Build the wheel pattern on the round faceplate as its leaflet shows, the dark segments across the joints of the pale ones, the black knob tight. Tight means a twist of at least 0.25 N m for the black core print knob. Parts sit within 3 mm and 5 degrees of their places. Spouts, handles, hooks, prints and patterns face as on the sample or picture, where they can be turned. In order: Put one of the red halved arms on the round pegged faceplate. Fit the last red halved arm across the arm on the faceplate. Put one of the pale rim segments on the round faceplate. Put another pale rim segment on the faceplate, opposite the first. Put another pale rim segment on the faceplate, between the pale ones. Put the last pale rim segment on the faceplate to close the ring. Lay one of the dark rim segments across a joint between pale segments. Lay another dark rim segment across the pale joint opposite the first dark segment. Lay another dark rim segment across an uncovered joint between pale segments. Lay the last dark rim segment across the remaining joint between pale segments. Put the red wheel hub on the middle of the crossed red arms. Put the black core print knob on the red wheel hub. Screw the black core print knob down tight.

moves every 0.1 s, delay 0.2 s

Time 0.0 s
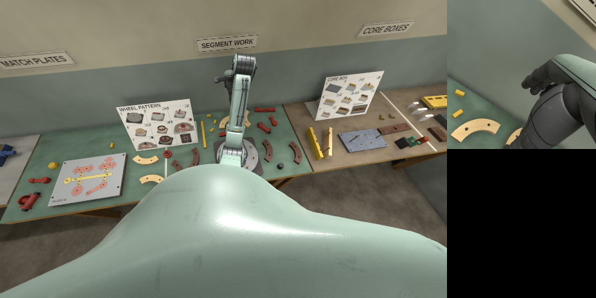C562 R510637404500600500486500599115t519487648i527625649m505626650r484626645e510637312 E491562

hold
E500490
E500468
E500444
E500434
E500447
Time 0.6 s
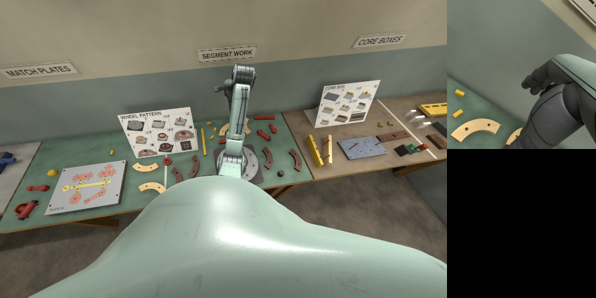C556 R510639402500600500486500599115t519487648i527625649m505626650r484626645e510639310 E491556

hold
hold
hold
hold
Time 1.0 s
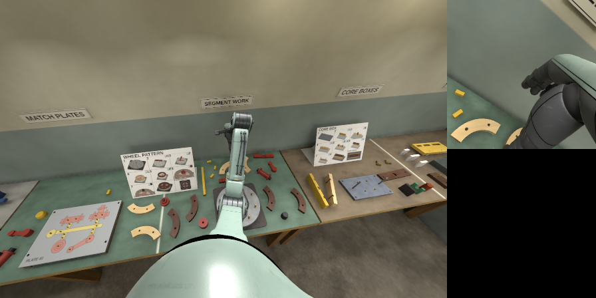C545 R510643400500600500486500599115t519487648i527625649m505626650r484626645e510643307 E491545

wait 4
Ri501500500m501500500r500488501
Ri502500500m502500500r500451492
Ri503500500m502500500r502429465
Rm502500500r503438437
Rr503470443
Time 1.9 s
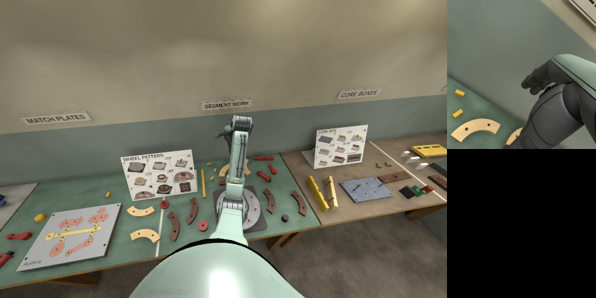C545 R510643399500600500486500599115t519487648i529625649m506626650r483595644e510643307 E491545

hold
Rr500500491
Ri500499500r500500498
R506502498t500504501i500494501m500496500
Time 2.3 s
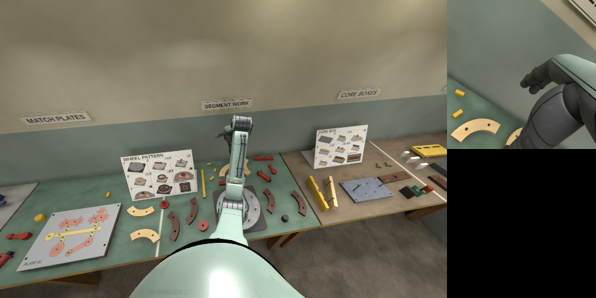C545 R510643399500600500486500599115t519487647i530625649m508626650r486549581e510643307 E491545

R515505494501500501500t500507501i500491501m500493500
R525514490502500501500t500510501i500489500m500490500
R534526486502500500500t500510500i500489500m500489500
R539533483501499500500t500511500i500489500m500489500
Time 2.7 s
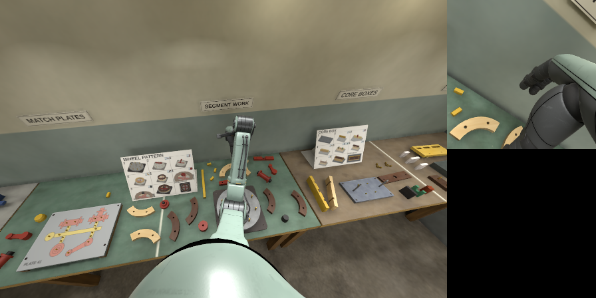C545 R517646397499600502486498599104t520494649i530615650m508619650r486549580e513646304 E491545

R540534482501496499500t500511500i501490500m500489500
R540533481500494498500t500511500i500489500m500489500
R540532481500493497500t500511500i500489500m500489500
R540531481500492496500t500511500i500489500m500489500
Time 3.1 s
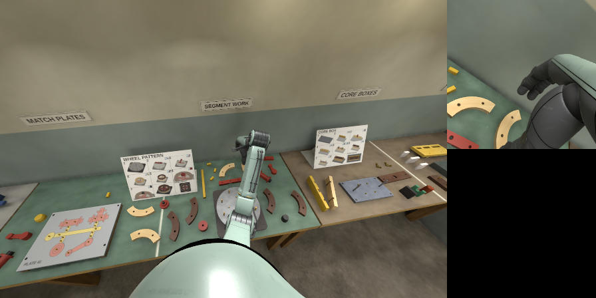C545 R532659390500600503482497598081t520505649i531604650m508607650r486549580e519652292 E491545

R540531480499492496500t500510500i500490500m500489500
R541531480499491496500t500510500i500495500m500490500
R541531480500490496500t500502500i500496500m500495500
R541530480501490497500t500502500m500497500
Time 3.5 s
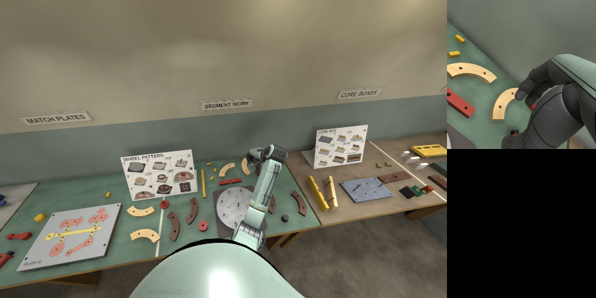C545 R550673382505600503469499595055t520518649i531591650m508593650r486549580e525655285 E491545

R541530481501489498500t500499500i500499500
R535525484501490498500t500507499i500496499m500496499r500500498
R526518488501493498500t500501500i501500500m500499500r500500499
R514511493t500502500i500499500m500499500
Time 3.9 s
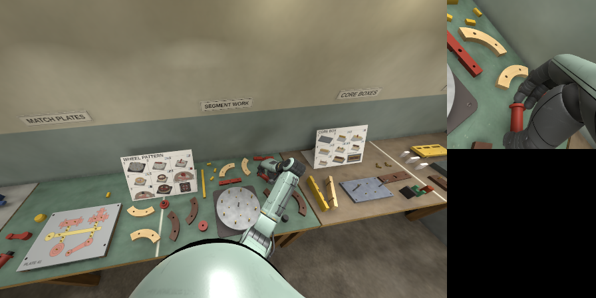C545 R568687373508600505454499589049t520521649i531588650m508589650r486549580e532654281 E491545

R505504497500499499500i500502500m500501500r500500501
hold
R499499500500500500500i500501500
hold
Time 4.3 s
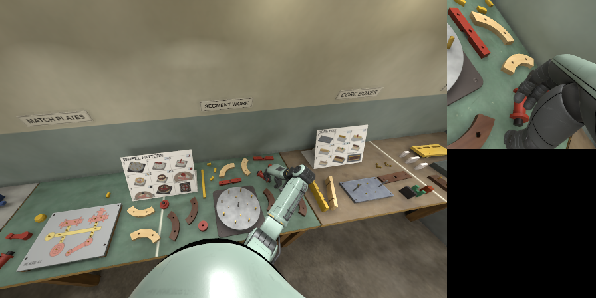C545 R574691370509599507449499586045t520523649i531587650m508588650r486549579e534654280 E491545

hold
R500500500 B504500497
B513500491
B525500482
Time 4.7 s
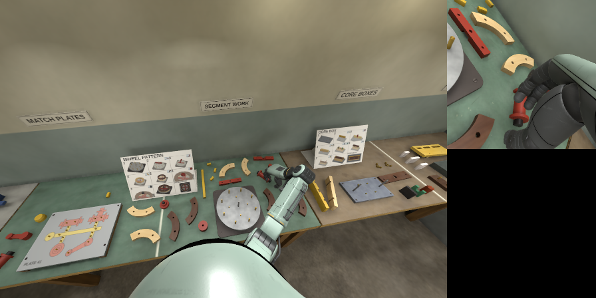C545 R574690370509599507449499586046t520523649i531588650m508588649r486549580e534654281 E491545

B536499473
B545499466
R501502502 B551498463
B554498460
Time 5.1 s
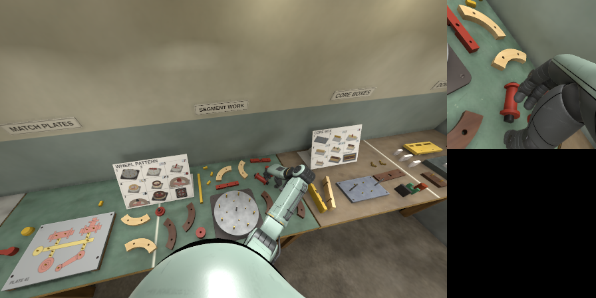C545 R574690371509599507450499586046t520523649i531588650m508588649r486549580e534654283 E491545

B553498461
B550498464
B544498468
B534499476
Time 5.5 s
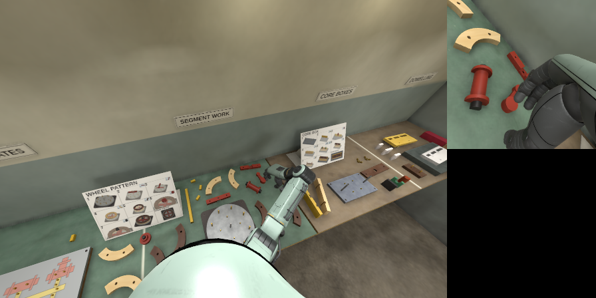C545 R574691370509599507450499586046t520523649i531588650m508588649r486549580e534654282 E491545

B523499485
R499498498 B512500492
B507500504
B512500519
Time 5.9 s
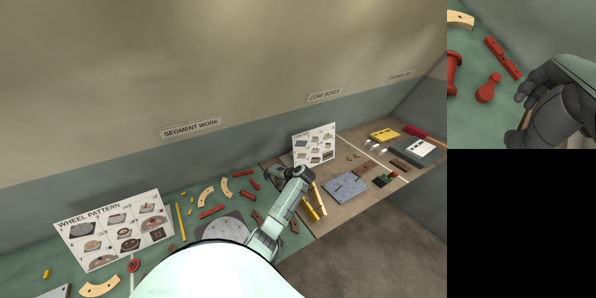C545 R574691370509599506450499586046t520523649i531588650m508588649r486549580e534654279 E491545

B521500533
R498502504 B527501541
B527501540
B520500529
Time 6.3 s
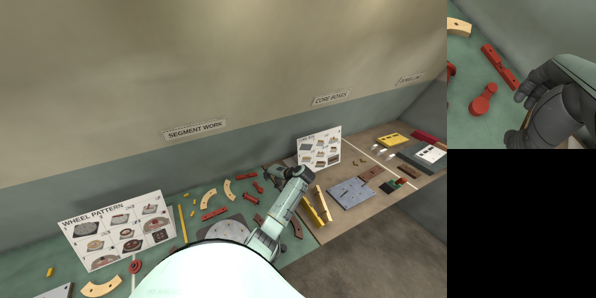C545 R574690371509599507450498586046t520523649i531588650m508588649r486549580e533654280 E491545

B509500513
R502497494
hold
hold
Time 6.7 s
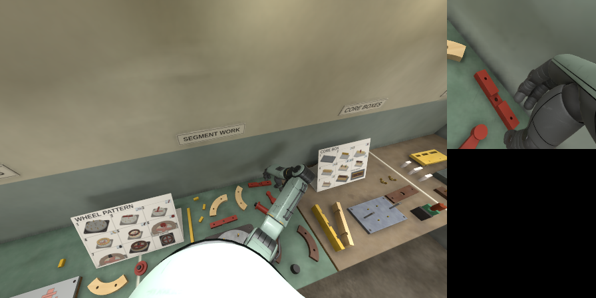C545 R574691370509599506450499586046t520523649i531588650m508588649r486549580e534654280 E491545

hold
hold
hold
hold
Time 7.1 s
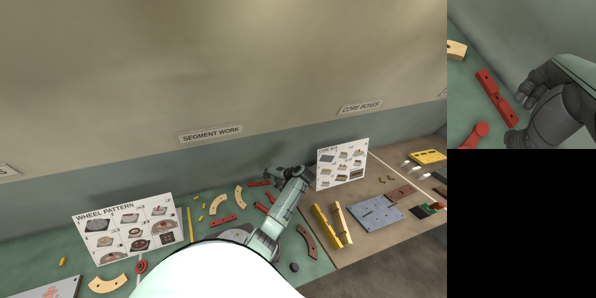C545 R574691370509599506450499586046t520523649i531588650m508588649r486549580e534654279 E491545

hold
hold
R506506506500499500500
R512512511500498501500
